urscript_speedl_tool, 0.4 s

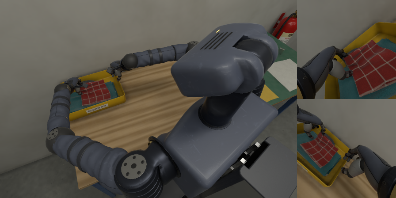R -196 708 674, -16 99 0, -60 -10 79, 26, tips 15 26 124, 24 68 126, 6 68 125, -10 40 66, -21 39 59. L -428 792 656, 2 97 23, 23 22 -95, 40, tips 15 -19 124, 24 -74 125, 6 -74 125, -10 -40 66, -22 -40 59. Base. Camera 875, -1 81 59, 100 1 0

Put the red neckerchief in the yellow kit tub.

speedl(in_tool([-0.016, -0.024, -0.015, 0.06, -0.03, -0.04]), a=5) # right
rq_move(183) # right
set_thumb([0.000, 0.000, 0.000]) # right
set_index([0.000, 0.000, 0.000]) # right
set_middle([0.000, 0.000, 0.000]) # right
set_ring([0.000, 0.000, 0.000]) # right
set_little([0.000, 0.000, 0.000]) # right
speedl(in_tool([-0.006, 0.000, 0.020, 0.00, 0.00, 0.00]), a=5) # left
rq_move(148) # left
set_thumb([0.000, 0.000, 0.000]) # left
set_index([0.000, 0.000, 0.000]) # left
set_middle([0.000, 0.000, 0.000]) # left
set_ring([0.000, 0.000, 0.000]) # left
set_little([0.000, 0.000, 0.000]) # left
set_base([0.000, 0.000, 0.000])
